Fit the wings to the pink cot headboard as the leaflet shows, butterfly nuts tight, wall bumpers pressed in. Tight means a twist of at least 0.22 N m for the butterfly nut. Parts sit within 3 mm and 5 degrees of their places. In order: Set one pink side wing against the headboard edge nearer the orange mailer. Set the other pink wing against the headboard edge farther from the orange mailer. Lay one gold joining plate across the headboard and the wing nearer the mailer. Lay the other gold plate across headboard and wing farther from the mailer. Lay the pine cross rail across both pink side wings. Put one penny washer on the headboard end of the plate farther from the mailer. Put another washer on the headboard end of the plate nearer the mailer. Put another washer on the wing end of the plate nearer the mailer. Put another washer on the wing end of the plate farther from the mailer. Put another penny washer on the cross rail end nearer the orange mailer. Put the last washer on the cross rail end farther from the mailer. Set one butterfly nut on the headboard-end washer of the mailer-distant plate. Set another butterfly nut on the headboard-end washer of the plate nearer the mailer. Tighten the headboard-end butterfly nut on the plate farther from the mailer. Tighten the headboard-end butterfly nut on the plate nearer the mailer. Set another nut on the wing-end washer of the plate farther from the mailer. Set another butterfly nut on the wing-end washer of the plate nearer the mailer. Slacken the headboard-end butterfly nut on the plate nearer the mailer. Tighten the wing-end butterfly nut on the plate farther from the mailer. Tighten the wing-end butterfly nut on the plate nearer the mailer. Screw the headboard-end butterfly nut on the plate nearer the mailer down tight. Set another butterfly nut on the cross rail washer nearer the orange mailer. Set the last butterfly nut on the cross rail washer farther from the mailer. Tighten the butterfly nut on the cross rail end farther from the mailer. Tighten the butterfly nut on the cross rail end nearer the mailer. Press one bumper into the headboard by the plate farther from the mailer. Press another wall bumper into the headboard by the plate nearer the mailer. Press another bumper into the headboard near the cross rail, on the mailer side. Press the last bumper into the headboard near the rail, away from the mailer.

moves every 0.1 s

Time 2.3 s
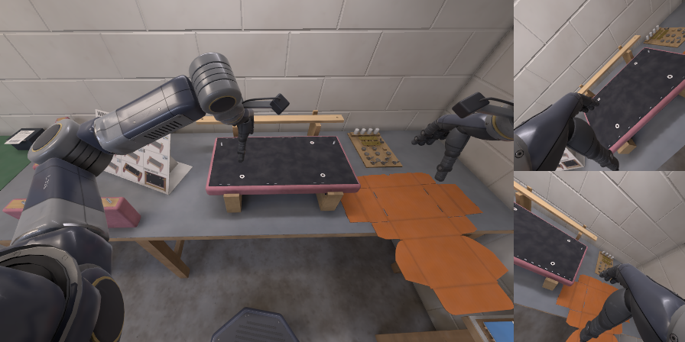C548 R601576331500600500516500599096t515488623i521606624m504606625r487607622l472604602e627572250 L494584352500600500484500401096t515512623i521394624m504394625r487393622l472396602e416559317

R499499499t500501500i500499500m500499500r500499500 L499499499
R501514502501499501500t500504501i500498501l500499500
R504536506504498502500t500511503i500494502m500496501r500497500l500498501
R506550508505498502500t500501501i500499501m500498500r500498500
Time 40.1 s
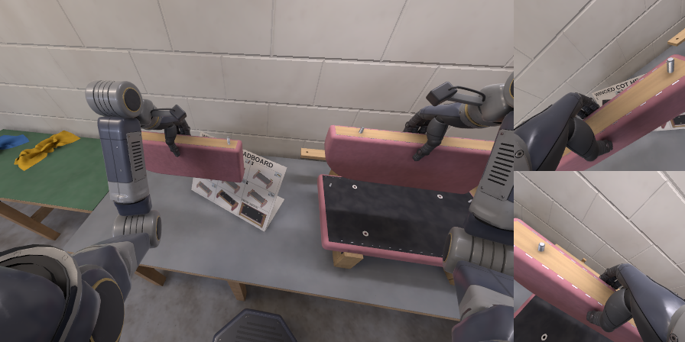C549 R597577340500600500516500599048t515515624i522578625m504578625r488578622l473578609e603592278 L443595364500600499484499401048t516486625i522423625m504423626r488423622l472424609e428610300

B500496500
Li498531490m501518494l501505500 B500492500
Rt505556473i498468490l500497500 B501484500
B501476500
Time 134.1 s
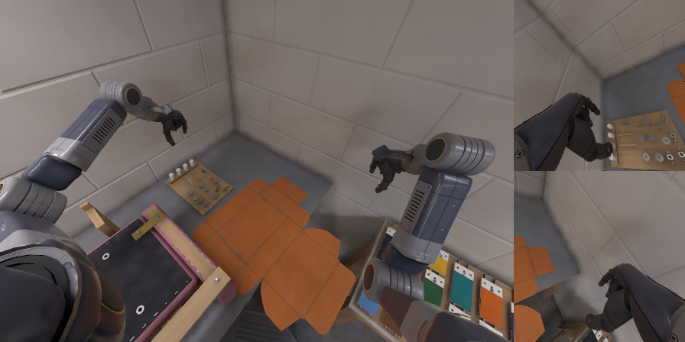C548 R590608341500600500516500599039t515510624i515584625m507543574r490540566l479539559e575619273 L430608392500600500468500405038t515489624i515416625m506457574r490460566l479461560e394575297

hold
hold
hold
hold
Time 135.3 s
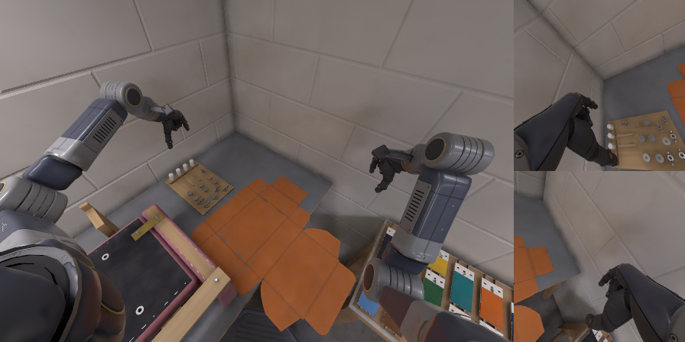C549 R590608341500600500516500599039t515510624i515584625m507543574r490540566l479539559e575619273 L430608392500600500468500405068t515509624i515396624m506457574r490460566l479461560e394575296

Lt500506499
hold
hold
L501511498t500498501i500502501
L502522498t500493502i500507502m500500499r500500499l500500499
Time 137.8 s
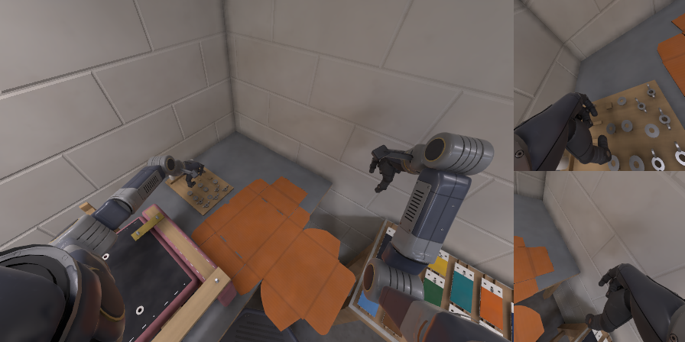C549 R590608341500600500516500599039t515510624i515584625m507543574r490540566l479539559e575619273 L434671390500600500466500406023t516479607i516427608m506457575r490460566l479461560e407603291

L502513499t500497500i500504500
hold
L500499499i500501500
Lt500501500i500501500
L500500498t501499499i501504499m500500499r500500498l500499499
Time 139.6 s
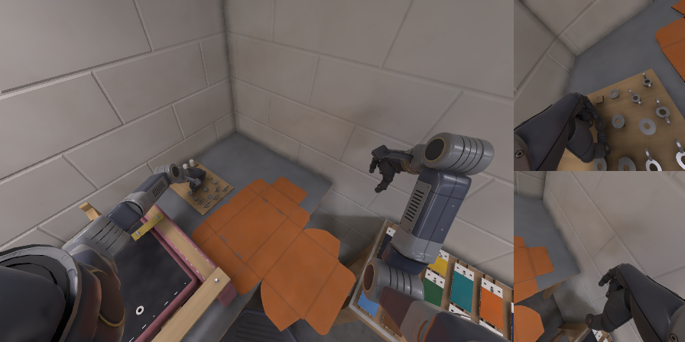C549 R590608341500600500516500599039t515510624i515584625m507543574r490540566l479539559e575619273 L434681390500600500466500406012t517472607i517434608m506457575r490460566l478461560e412606293

Li501505500
Lt500499500i501505500
Lt500497500i500505500
Lt500500499i500501500
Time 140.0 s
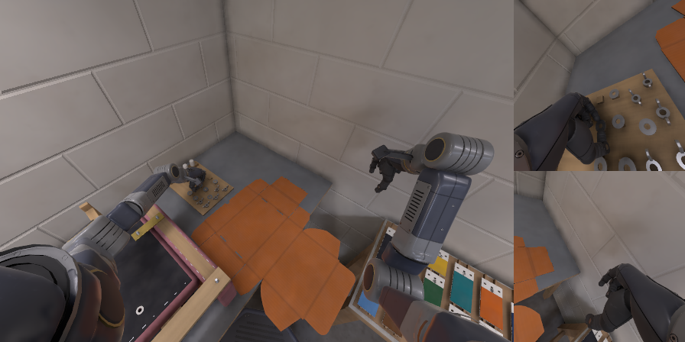C549 R590608341500600500516500599039t515510624i515584625m507543574r490540566l479539559e575619273 L434681390500600500466500406009t517471607i518438608m506457575r490460566l478461560e412606293

Lt500498498i500502498m500500498r500500498l501500498
Lt501497498i501503498m500500497r500500497
Lt501496498i501504498m500500497l501500497
Lm500500497r500500497
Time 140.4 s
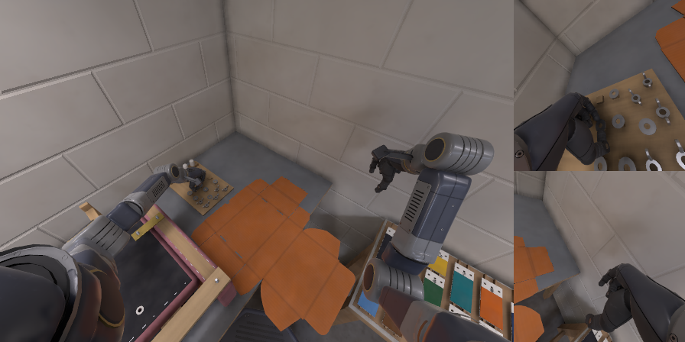C549 R590608341500600500516500599039t515510624i515584625m507543574r490540566l479539559e575619273 L434681390500600500466500406009t518471607i518438608m506457572r490460564l479461558e412606293

Lm500500497r500500497l500500498
Lt499497498m500500497l500500498
Lm500500497r500500497l500500498
Lt499497499i500505498m500500497l500499498
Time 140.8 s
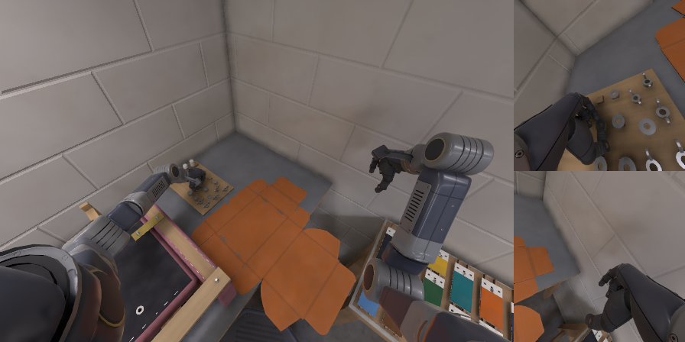C549 R590608341500600500516500599039t515510624i515584625m507543574r490540566l479539559e575619273 L434681390500600500466500406008t518470606i518438608m506457568r491460561l479461555e412606293

Lm500500497r500499498l500499498
Lr499499498l500499498
L501499499m500499498
hold
Lr500499499
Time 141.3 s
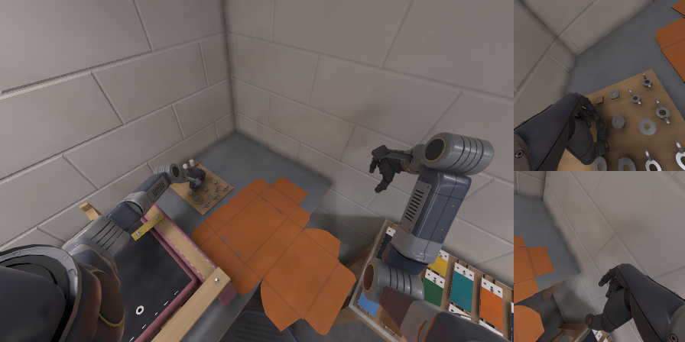C549 R590608341500600500516500599039t515510624i515584625m507543574r490540566l479539559e575619273 L434681390500600500466500406008t518470607i518438608m507456565r490459558l478459553e412606293

hold
hold
R510499498500492500500 L500495498e496495503
R520499497500484500500 L500490498e494494502
R524499496501482500500 L502484497
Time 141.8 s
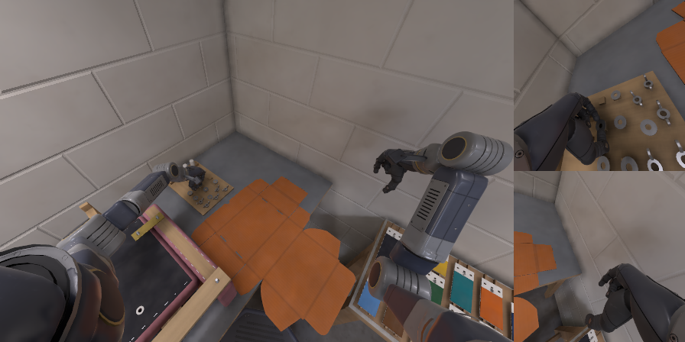C549 R595608340500600500501500600039t515510624i515584625m507543574r490540566l479539559e578618273 L434678390500600500466500406008t518470607i518438608m506456565r490458557l478459553e410605293

R524499495501482500500 L505478493
R523500495500482500500 L508465488500498500500
R522499496500482500500 L511454482499496500500
R523499496500483500500 L512450480499496500500
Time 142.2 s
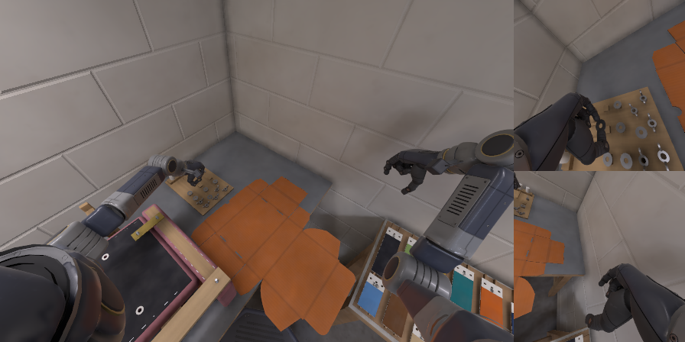C549 R605608339500600500473500596039t515510624i515584625m507543574r490540566l479539559e585614274 L438662384500600500470500405008t518470607i518438608m506456565r490458557l478459553e403603287

R523499496500483500500 L513450480500496500500e484489491
R523500496501482500500 L513451480500496500500e485487494
R521500497501483500500 L513451480499496500500e488487498
R513499498500490500500 L513450480499496500500e491486501
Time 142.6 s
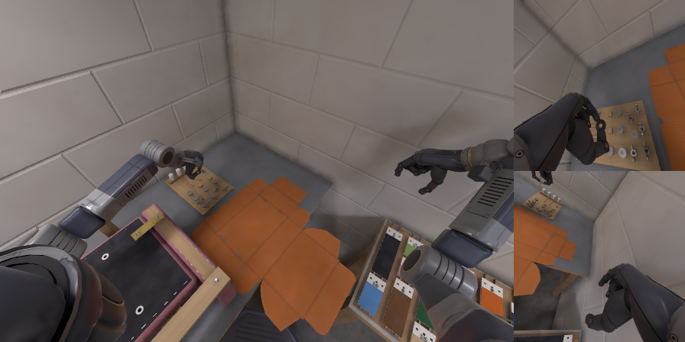C549 R615608338500600500450500587039t515510624i515584625m507543574r490540566l479539559e593608275 L443640376500600500476500403008t518470607i518438608m506456565r490458557l478459553e396598284

L513450480499496500500e492484504
R499499498500500500500 L513450480499496500500e493483507
L513450480500496499500e494481510
L513450480500497499500e495478512
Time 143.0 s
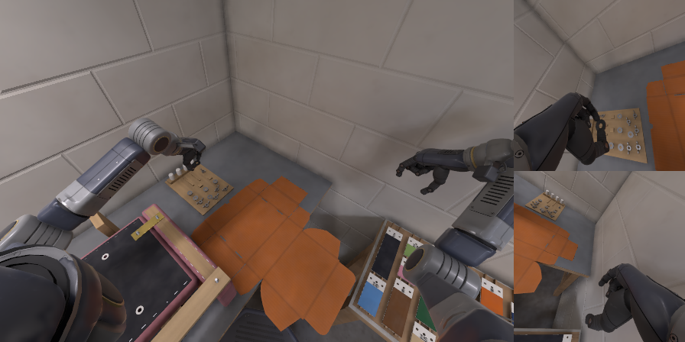C548 R615608338500600500449500586039t515510624i515584625m507543574r490540566l479539559e594607275 L449617367500600501482501402008t518470607i518438608m506456565r490458557l478459553e393591285

L513454481499497500500e498479514
L508472488e500485511
L503491496
L500499499
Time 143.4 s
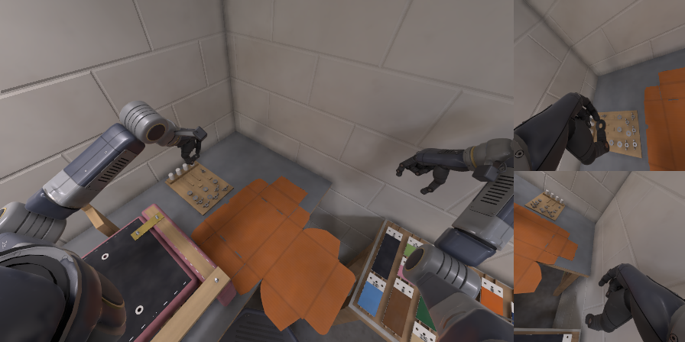C548 R615608338500600500449500586039t515510624i515584625m507543574r490540566l479539559e594607276 L452607363500600500484500401008t518470607i518438608m506456565r490458557l478459553e392584289

hold
hold
hold
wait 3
B500500502
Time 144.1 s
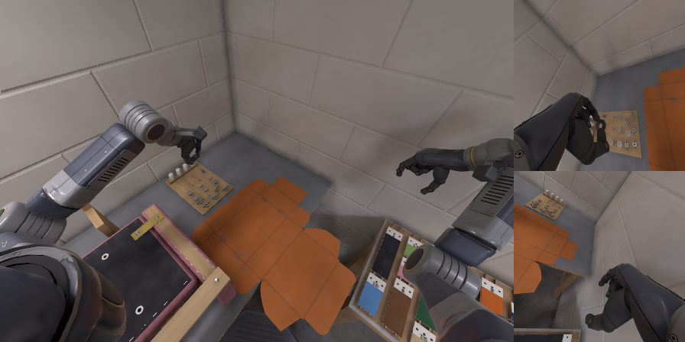C549 R615608338500600500449500586039t515510624i515584625m507543574r490540566l479539559e594607276 L452608363500600500484500401008t518470607i518438608m506456565r490458557l478459553e392584289

B500500508
B500500516
B500500524
B500501532
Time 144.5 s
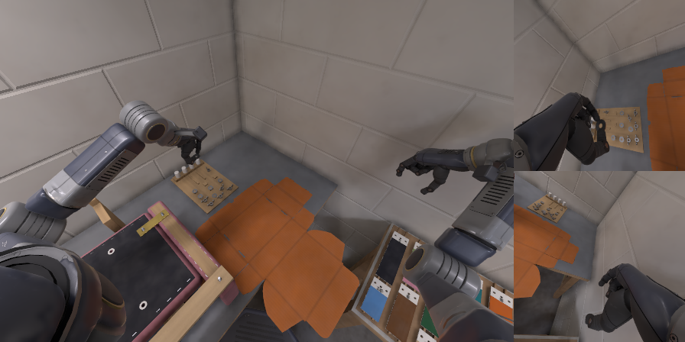C548 R615608338499600500449500586039t515510624i515584625m507543574r490540566l479539559e594607276 L452608363500600500484500401008t518470607i518438608m506456565r490458557l478459553e391584289

B499501540
B499501547
B500501553
R499499498 B500501559
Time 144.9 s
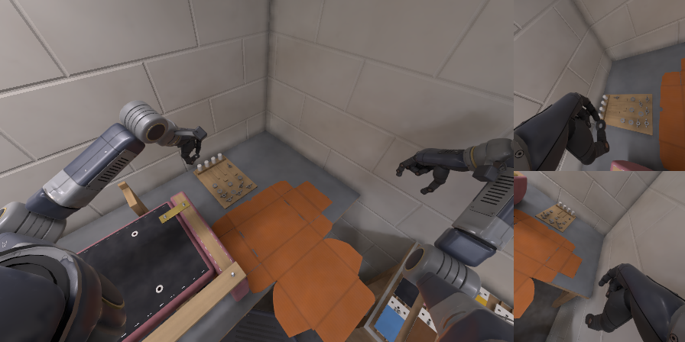C548 R615608338499600500449500586039t515510624i515584625m507543574r490540566l479539559e594607276 L452607363500600500484500401008t518470607i518438608m506456565r490458557l478459553e392584289

B499500565
B499500570
B499501573
B499502576
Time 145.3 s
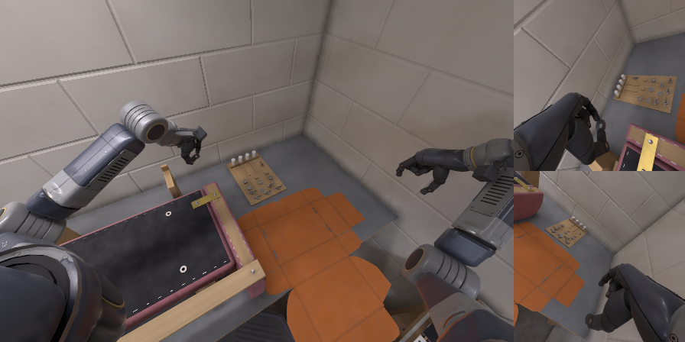C549 R615608338499600500449500586039t515510624i515584625m507543574r490540566l479539559e594607275 L452608363500600500484500401008t518470607i518438608m506456565r490458557l478459553e391584289

B499501578
B500501580
B500501580
B499501579
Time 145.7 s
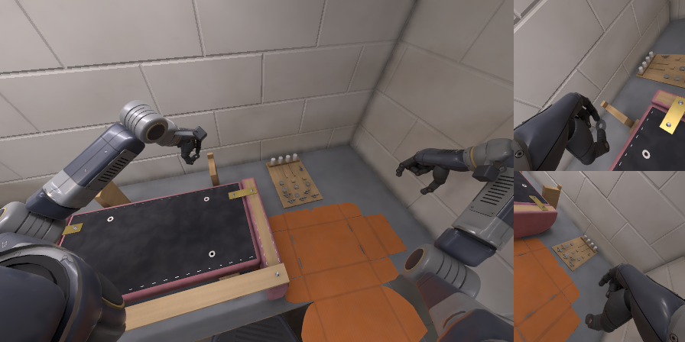C549 R615608338500600500449500586039t515510624i515584625m507543574r490540566l479539559e594607275 L452608363500600500484500401008t518470607i518438608m506456565r490458557l478459553e392584289

B499501578
Lt498497498i501506498r500499500 B499501576
B499501573
B499501569
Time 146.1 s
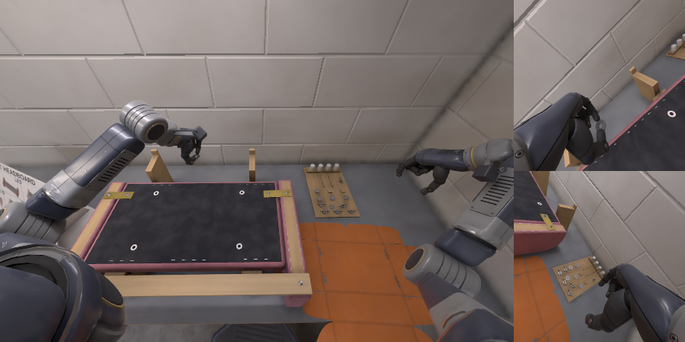C549 R615608338500600500449500586039t515510624i515584625m507543574r490540566l479539559e594607275 L452608363500600500484500401008t517470607i518438608m506456565r490458557l478459553e392584289

B500501564
B500501559
B500501553
B499501546
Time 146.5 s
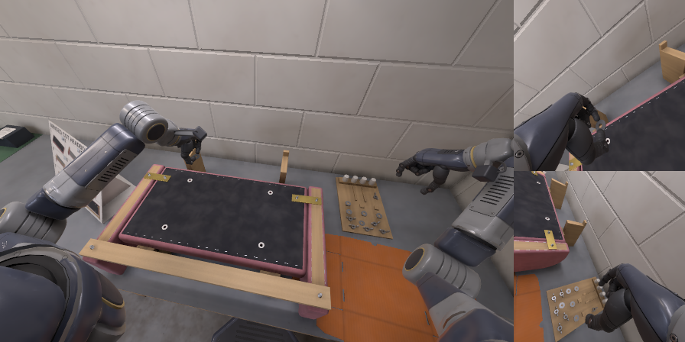C549 R615608338500600500449500586039t515510624i515584625m507543574r490540566l479539559e594607275 L452608363500600500484500401008t517470607i518438609m506456565r490457558l478459553e392584289

B499500539
B500500532
B500500524
B500500515
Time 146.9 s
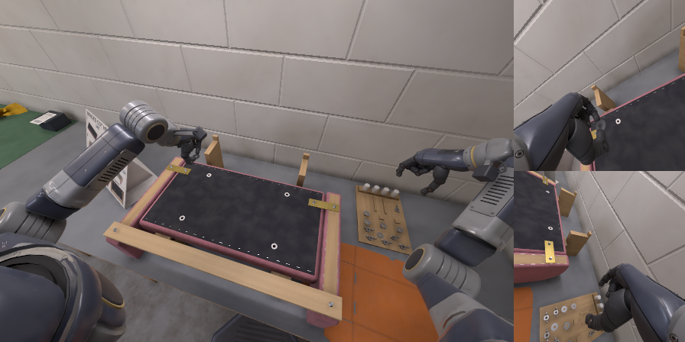C548 R615608338500600500449500586039t515510624i515584625m507543574r490540566l479539559e594607276 L452607363500600500484500401008t517470607i518438609m506456565r490457558l478459553e392584288

B500500507
hold
hold
hold
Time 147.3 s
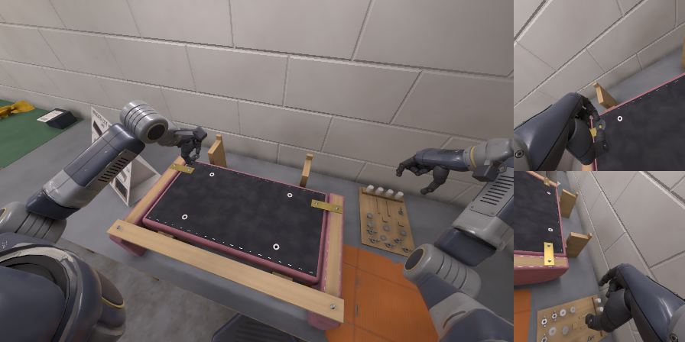C549 R615608338500600500449500586039t515510624i515584625m507543574r490540566l479539559e594607275 L452608363500600500484500401008t517470607i518438609m506456565r490457558l478459553e392584289

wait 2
Rt500499500i500502500
Rt500494501i500508501
Rt500486500i500516500
Rt500481499i500518498
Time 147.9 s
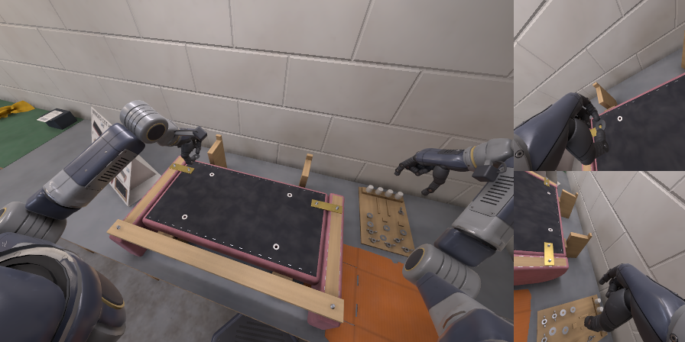C549 R615608338500600500449500586045t515506625i515589626m507543574r490540566l479539559e594607275 L452608363500600500484500401008t517470607i518438609m506456565r490457558l478459553e392584289

Rt500484498i500513498
hold
hold
hold
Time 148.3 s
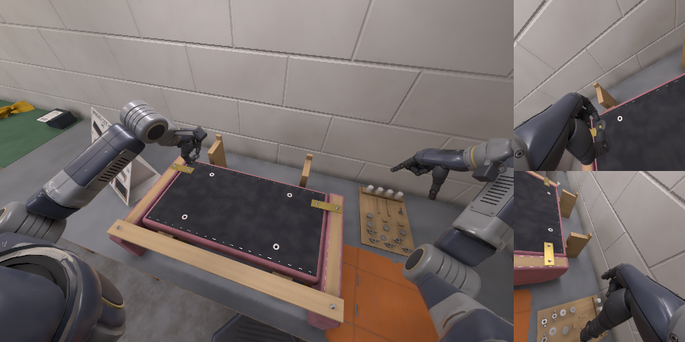C549 R615608338500600500449500586070t515488623i515604624m507543574r490540566l479539559e594607275 L452608363500600500484500401008t517470607i518438609m506456565r490457558l478459553e392584289

R500511499t500501500i500499500
R501522499t500503501i500497501
R501526500t500513503i500488503m500500498r500501498l500500498 Lt500498499i501506497
R500526500t500506502i500499501m499500500r499500500l501500500
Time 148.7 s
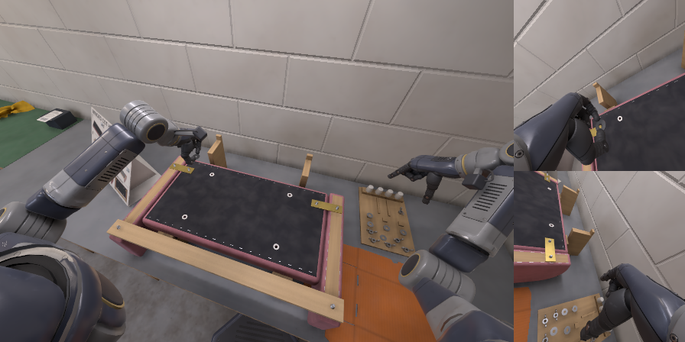C549 R615616338500600500449500586064t515492624i515598626m507543574r490540565l479539559e592611273 L452608363500600500484500401008t517470607i518438609m506456565r490457558l478459553e392584289

R500526499t500511502i500494501m500500499r500500499l500500499
R501526499t500501499i500502499m500500501r500500501l500500501
R501526500t500500499i500502499r500500501
R501526500t500502499i500502498
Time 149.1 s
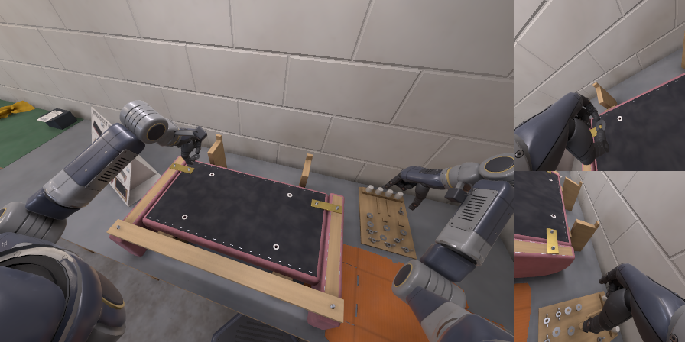C548 R615628338499600500449500586054t515499625i515592627m506543574r490540566l478539559e589615269 L452608363500600500484500401008t517470607i518438608m506456565r490457558l478459553e392584289

R500526500t500502499i500498498
R500526500t500505499i500497498
R501525499i500495493
R501525499t500504496
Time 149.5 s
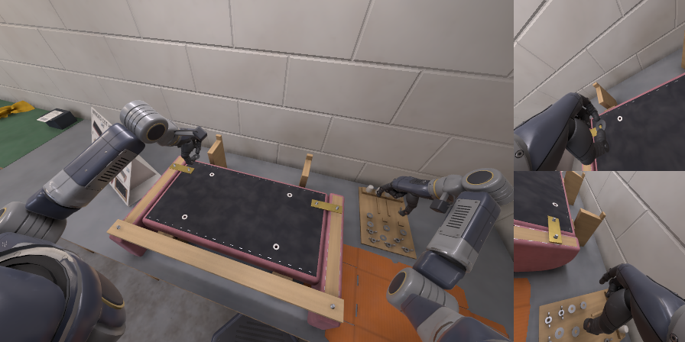C549 R616640339499600500449500586048t515503624i515589624m506543574r490540566l478539559e586619266 L452608363500600500484500401008t517470607i518438608m506456565r490457558l478459553e392584289

R500526500t500505493i500496492
R500526500t500507490i500496492
R501525500t500504493i500495493
R501525500t500505491i500496492
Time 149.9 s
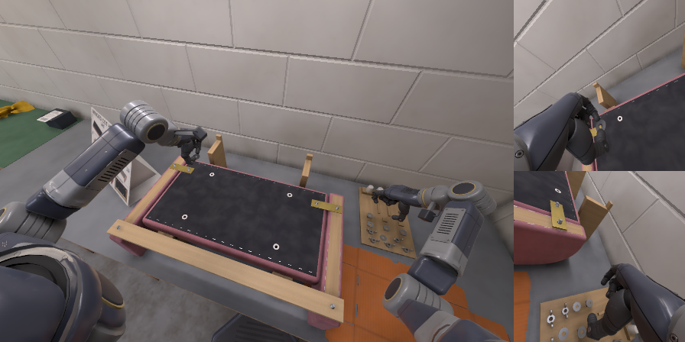C548 R616651339499600500449500586037t515511615i515582614m506543574r490540566l478539559e584621264 L452608363500600500484500401008t517470607i518438608m506456565r490457558l478459553e392584289

R500526499t501505492i501496494
R500526499t501505494i501496496
R501525500t501504497i501495499
R501525500t500505499
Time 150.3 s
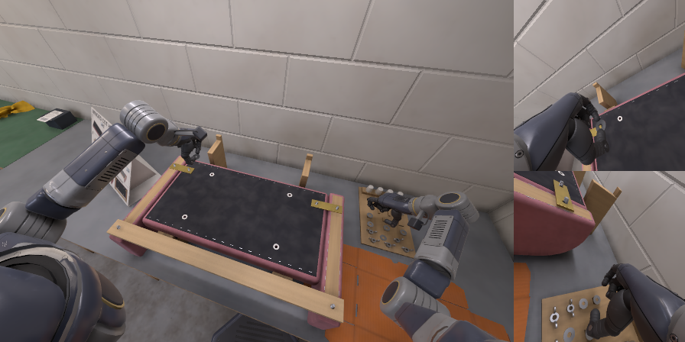C548 R616663339499600500449500586029t516516607i516577608m506543574r490540566l478539559e583622263 L452608363500600500484500401008t517470607i518438608m506456565r490457558l478459553e392584289

R500526500t500505499i500495500
R500524500t500505500i500495500
R500514499
hold
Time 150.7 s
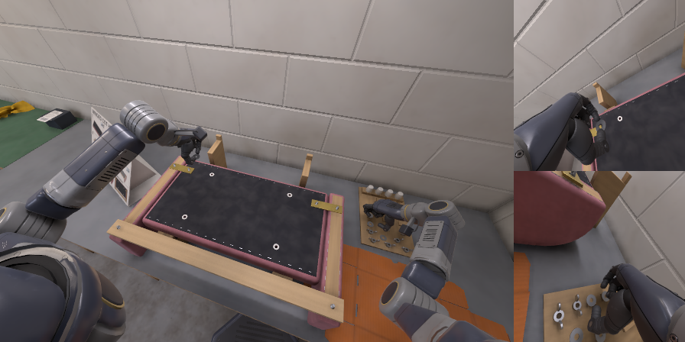C549 R617673340499600500449500586020t516522607i517571608m506543574r490540566l478539559e582622262 L452608363500600500484500401008t517470607i518438608m506456565r490457558l478459553e392584289

Rt500502500
R500499499
R500501499
R501508500t501501499i501497499m500500499r500500499
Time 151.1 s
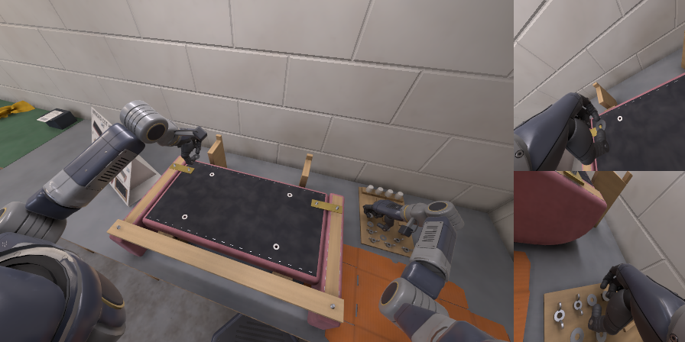C548 R617674340500600500449500586018t516524607i517570608m506543574r490540566l478539559e582622262 L452608363500600500484500401008t517470607i518438608m506456565r490457558l478459553e392584289

R502515500t501500500i500500499m500500501r500501500
R501514500r500500501
R500510499m500500501r500500501
R500506499
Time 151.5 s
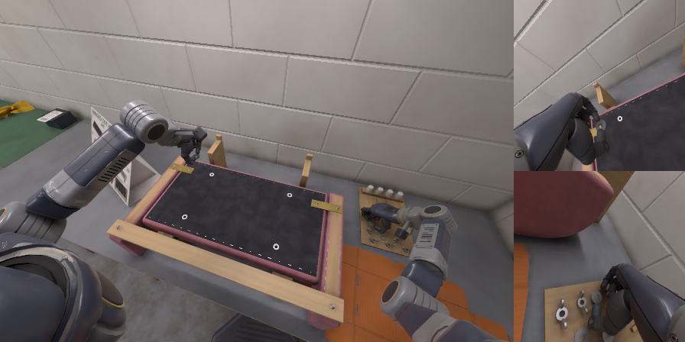C549 R617680340499600500449500586018t517524607i517570607m506543575r490540566l478539559e583622263 L452608363500600500484500401008t517470607i518438608m506456565r490457558l478459553e392584289

R500504499
R500502499
hold
hold
Rt500505500i500496501
